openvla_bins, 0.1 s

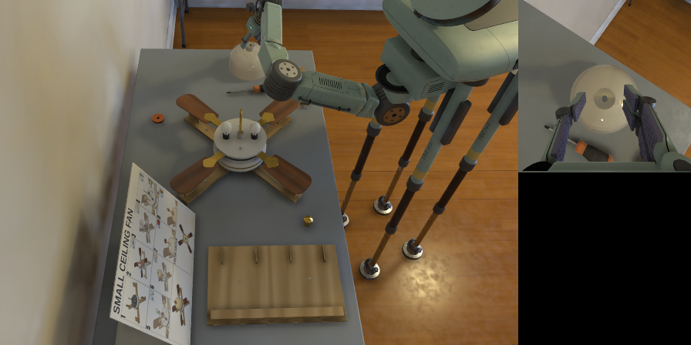R -30 -501 1811, -29 29 91, 80 -45 39, 60. Base. Camera 2042, 5 -61 -79

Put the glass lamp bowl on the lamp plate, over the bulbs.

127 129 129 128 128 128 128 128 128 128
